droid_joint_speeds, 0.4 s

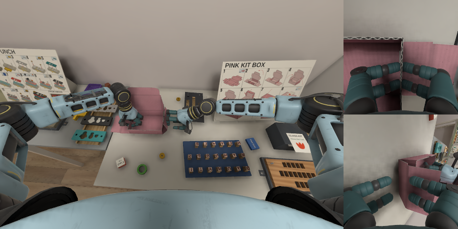R joints 80 41 -110 104 114 -25 -51, 423 12 37, 1 74 -67, 1 67 74, 29, tips 19 -23 109, 19 22 109, -19 22 109, -19 -22 109. L joints 73 48 -95 97 81 -79 -42, 440 212 -6, -12 0 -99, 3 100 0, 0, tips 19 7 107, 19 -7 107, -19 -6 106, -19 7 106. Torso joints 677. Base. Head 0 56. Camera 122 -1 566, 56 0 -83, 0 -100 0

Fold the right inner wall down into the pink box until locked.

[0.52, -0.66, -0.39, -0.22, -0.28, -0.15, 0.88, 0.74, 0.000, 0.000, 0.000, 0.000, 0.000, 0.000, 0.000, 0.000, 0.000, 0.000, 0.000, 0.000, -0.01, -0.01, 0.00, -0.02, 0.00, 0.01, -0.01, 1.00, 0.000, 0.000, 0.000, 0.000, 0.000, 0.000, 0.000, 0.000, 0.000, 0.000, 0.000, 0.000, 0.005, 0.000, 0.000, 0.000, 0.00, 0.00]
